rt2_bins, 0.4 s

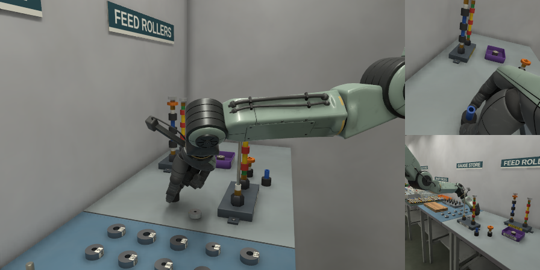R 724 -196 41, 38 -18 -91, -42 -91 0, 12, tips 20 32 149, 21 73 150, 8 53 84, -13 48 74. Base. Camera 724 454 338, -9 -97 -23, -100 9 2

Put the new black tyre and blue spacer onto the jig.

0 120 130 185 129 128 149 255 128 128 128 128 128 128 128 128 125 128 129 124 128 128 128
